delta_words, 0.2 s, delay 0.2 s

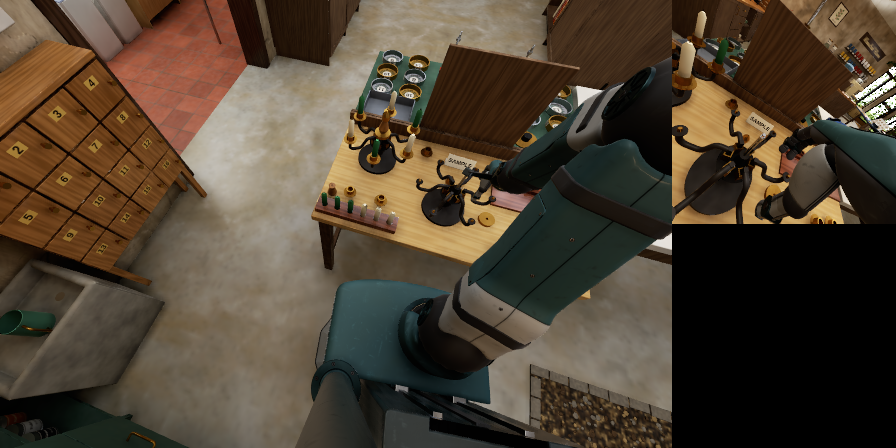R 428 653 434, -1 100 2, 56 -1 83, 69, tips 15 5 125, 24 89 125, 6 89 125. Base. Camera 886, 0 90 43, 100 0 0

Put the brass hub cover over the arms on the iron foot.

R right 32 down 56 near 68 tipaway 1 cw 11 tipleft 1 open 1t500499500i500500500m500501500 B500500500
